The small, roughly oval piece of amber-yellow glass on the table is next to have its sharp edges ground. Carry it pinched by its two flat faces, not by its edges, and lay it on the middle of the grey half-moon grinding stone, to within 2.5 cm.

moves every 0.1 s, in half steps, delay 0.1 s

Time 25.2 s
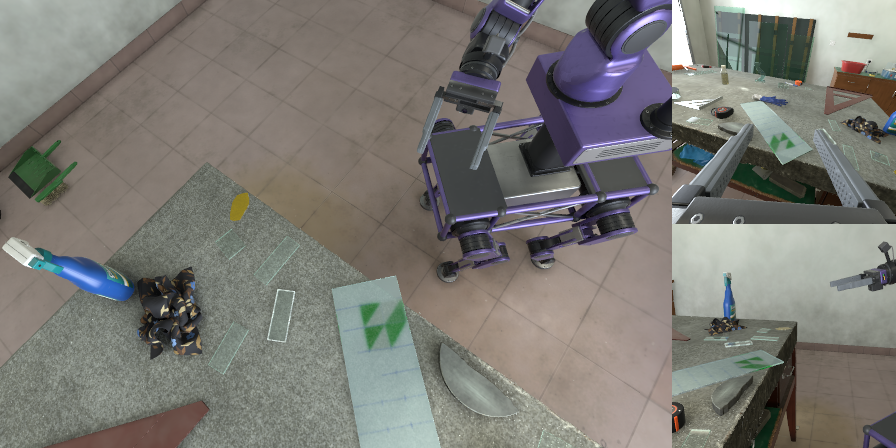C566 R529630337460523411408498540080e597539402

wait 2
Re497500511
hold
R498500501e496500518
Re497502520
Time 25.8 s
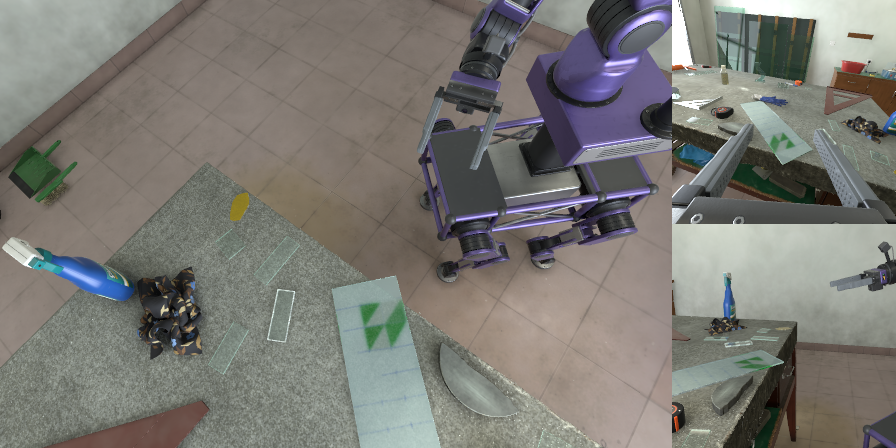C566 R529630337460523411409498540080e597539404

hold
R500500500e497502517
Re496502522
Re494502523
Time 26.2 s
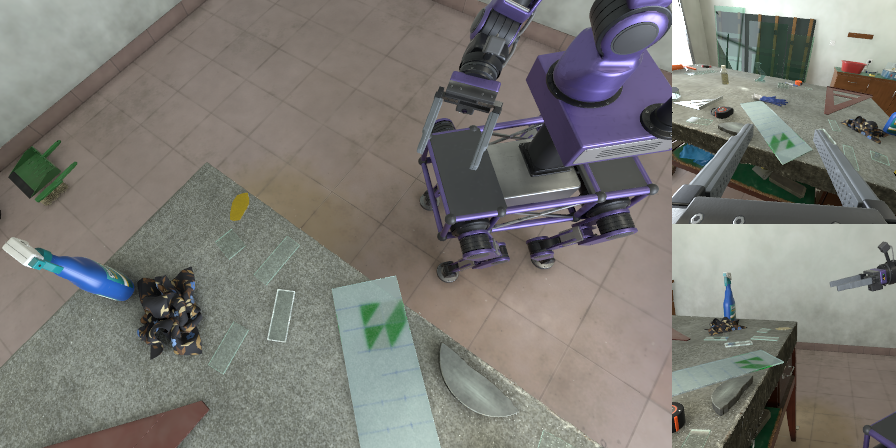C566 R529630336461524411408498540080e596539407

Re495502521
Re495502521
Re494504523
R498500501502500499500e497502521
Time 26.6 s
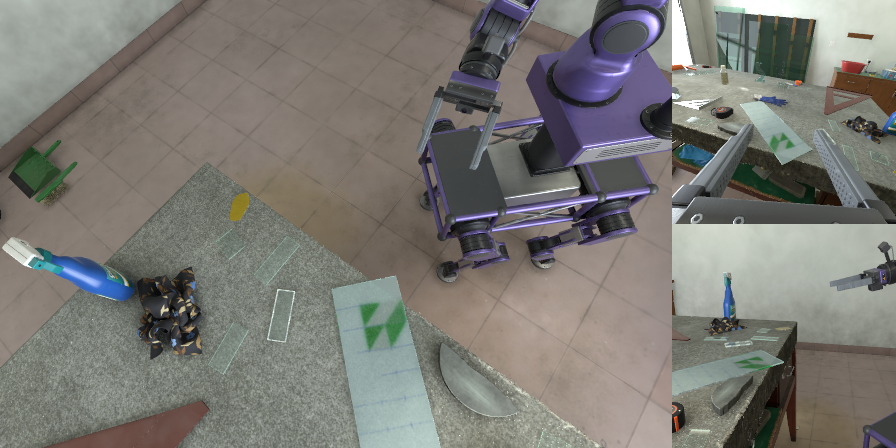C566 R529630337460523411408498540080e595540412

R491496505505502502500
R484494508513502503500
R471490513521502503500
R454486519529504503500
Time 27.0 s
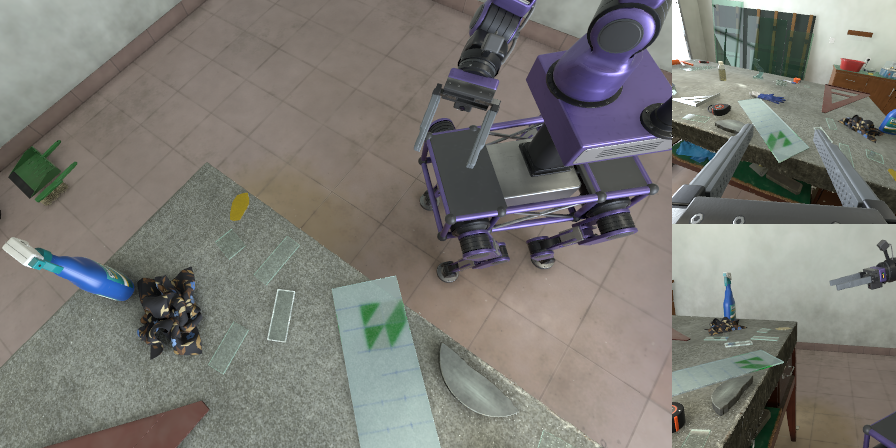C566 R527630338460527413409495541080e597539413

R443486520536504504500
R436488524539504505500
R432490526539502505500
R428492526540502504500
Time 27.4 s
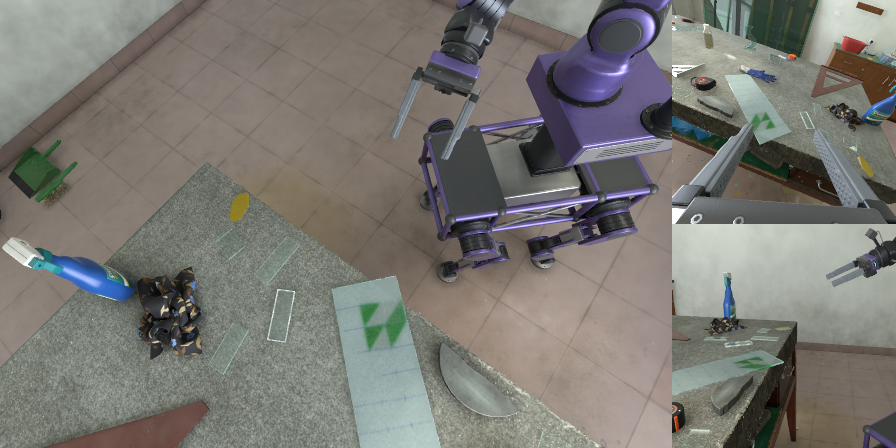C566 R515627342456546423410482540080e605537408

R424496523539500502500
R420500523539498502492
R411506523539496502500
R404512524539494502485
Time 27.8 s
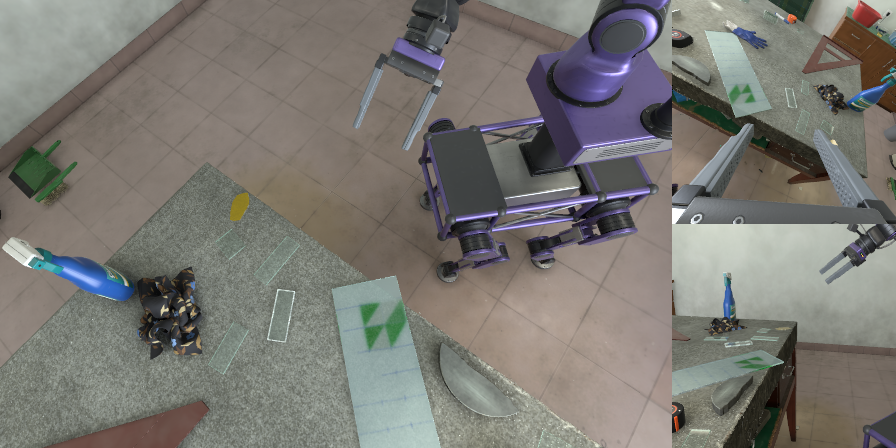C566 R499626347455565439411469533073e599539410

R398520525538494501500
R393530523537492501486
R393536519533490503500
R394542516529490503487
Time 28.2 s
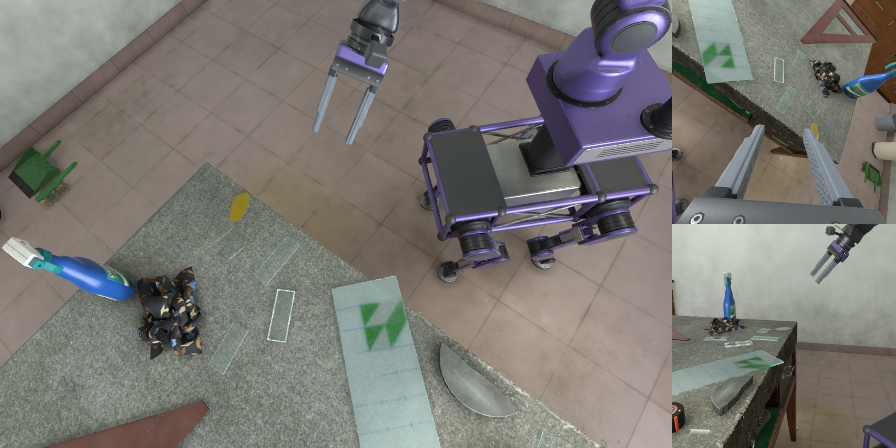C566 R477629352457579456410461518045e581545408

R399548513525490505500
R402556510522488507489
R408564504517488507500
R411572498515490508491
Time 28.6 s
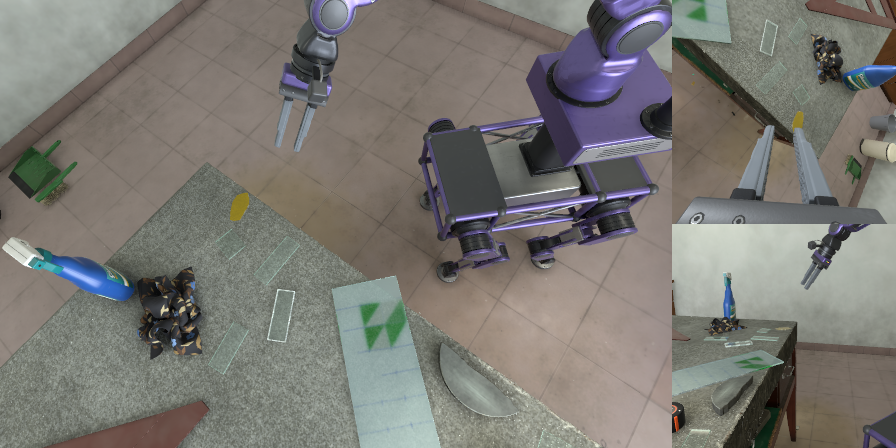C566 R455639354458585468410456503021e561558401

R418578493513490509500
R423580490512490510494
R422582493510490511500
R422586493509490513495
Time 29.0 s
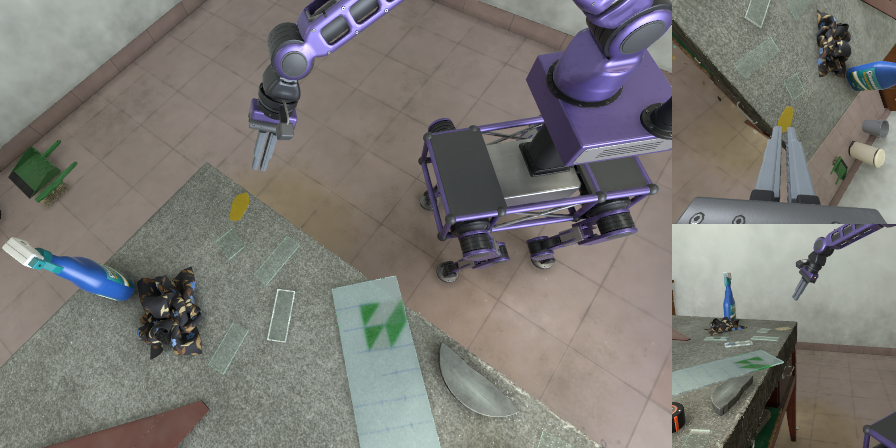C566 R437655353455585474413452491002e546576395

R423584494510490515500
R426584495511490517500
R430580500509492518500
R440572501507492519500
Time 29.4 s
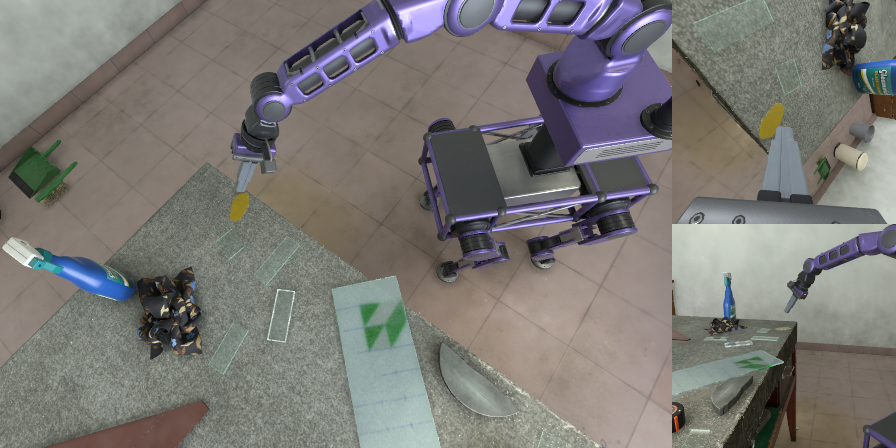C566 R420673352449583477419445480000e535600390

R458550501505494515500
R474530502505496511500
R487512502
hold
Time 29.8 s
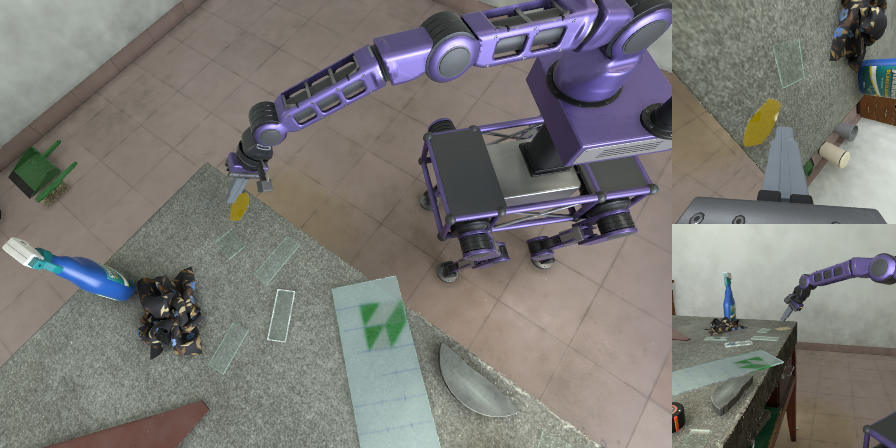C566 R411685352442578479426438474000e532619387

hold
R504512498
R504526495
R502530495
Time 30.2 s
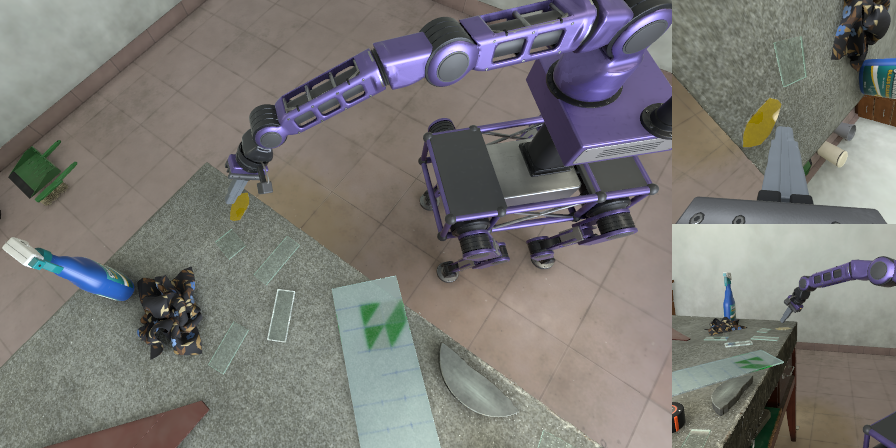C566 R411686352441578479427437473000e532620387

R501526497
R502520499
R502516499
hold
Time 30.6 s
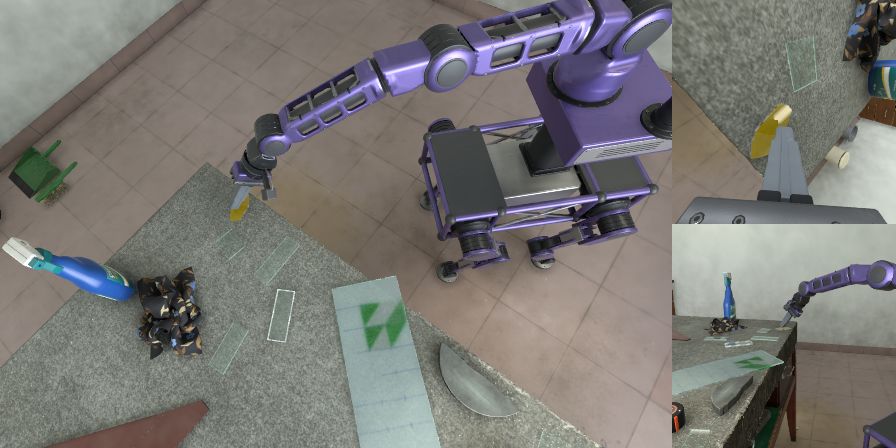C566 R411692351441578479427437473000e532623386

R500508500
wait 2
R505508506500504500500
R509508513500510500500
R515508521499516498500
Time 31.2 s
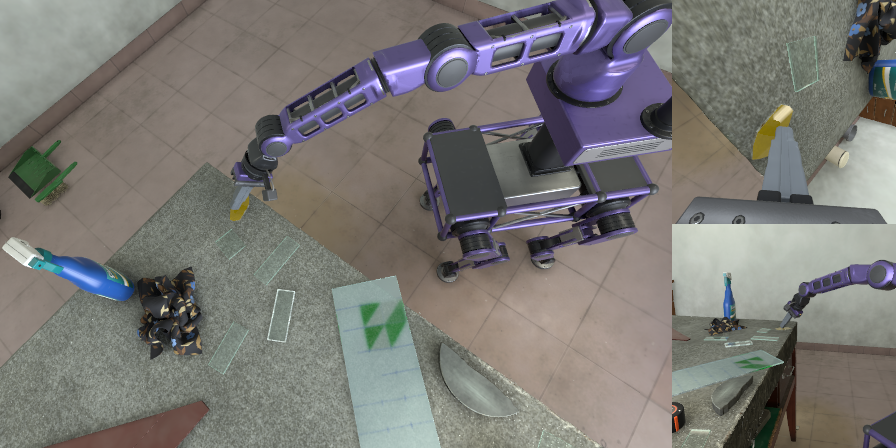C566 R411692351440577479427437474000e532621386

R519508524499518498500
R519508524501518497500
R514504520501514497500
R511492512500508500500
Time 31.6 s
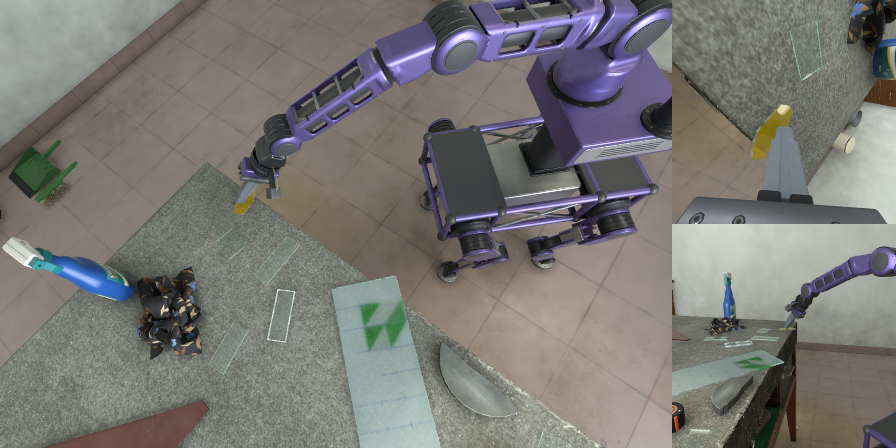C566 R415692356438577486424437483000e533611385

R507478510499502503510
R509474513498494510509
R516482523496486518516
R525490528493482526500
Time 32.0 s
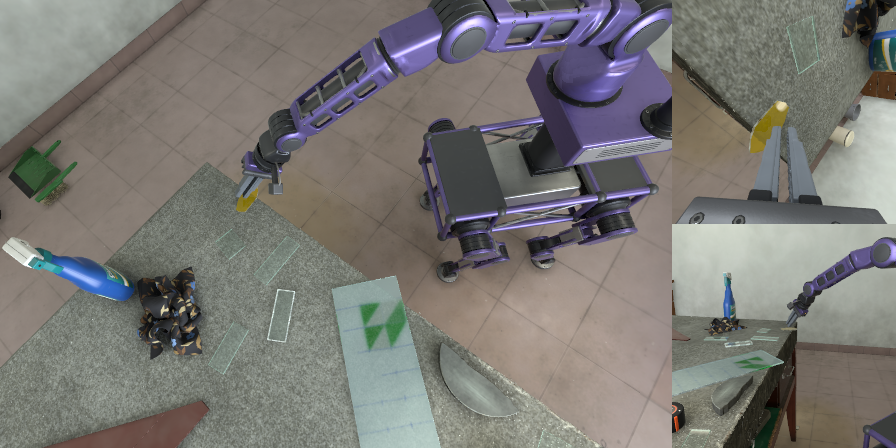C566 R417689358436575486426434485010e535603386

R527494527492480529515
R527496527491478527500
R525494528489478528509
R525492528487478527500e501520625
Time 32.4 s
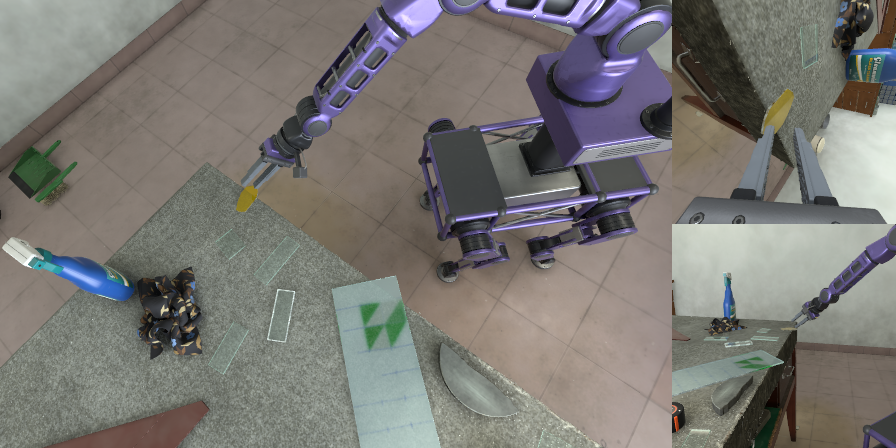C566 R422687364425561473443421479025e535594403

R525494523488480524503e505532616
R519494520489484519500e507532593
R511496512491488513500
R505500506
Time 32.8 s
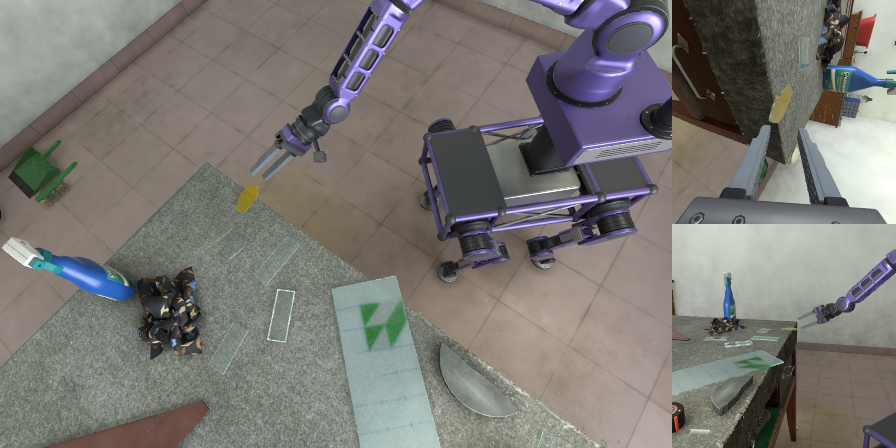C566 R427686369421544458461410479036e536599426

R502502504499498503500
hold
hold
hold
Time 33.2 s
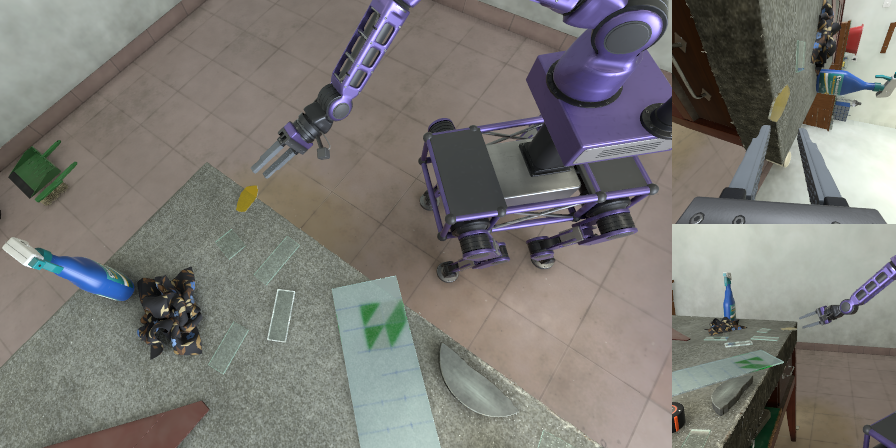C566 R428685370421540455465409480036e536601430

hold
R500504500499496503500
R497508499496490506500
R496512500492482511500
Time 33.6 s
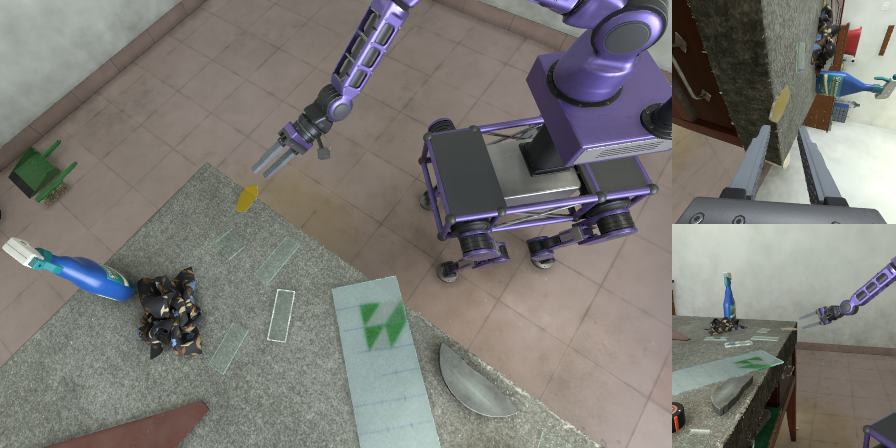C566 R428686370421539453467408479036e536603431

R493514499488478515500e508594563
R491516505487476518500e505590540
R493518499487474518500e496570505
R493518499485472519500e487556475
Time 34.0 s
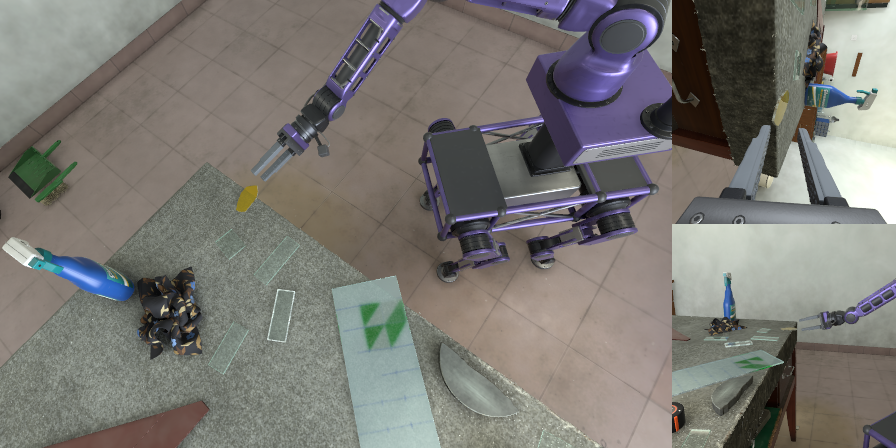C566 R426689370426526438480403483036e537620442

R495520494484470517496
R494518492483470515500
R490516489482474514496
R488512481485482510500
